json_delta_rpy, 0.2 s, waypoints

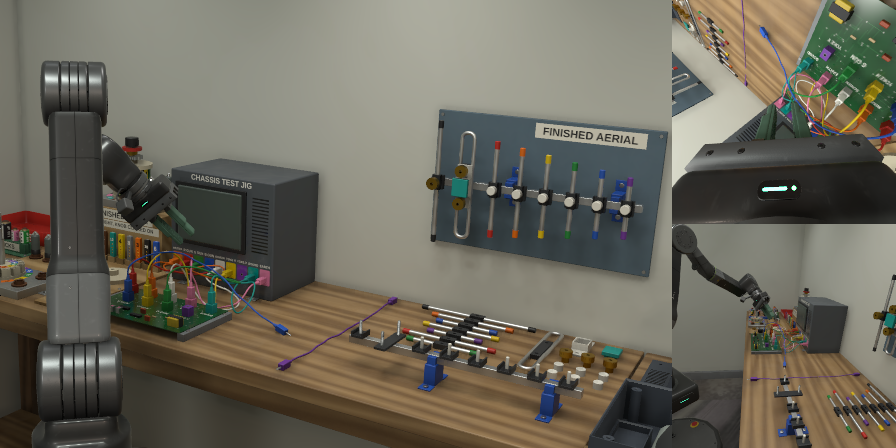R 253 509 184, 69 6 -72, -70 25 -66, 21. Base. Camera 99 -1245 644, 26 94 -24, 97 -25 4

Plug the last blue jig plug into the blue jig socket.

{"arm": {"position": {"x": 40.7, "y": -18.9, "z": -1.6}, "rotation": {"roll": -20.5, "pitch": 3.1, "yaw": 3.0}}, "base": {"forward": 0.0, "left": -0.1, "turn_left": 0.0}}
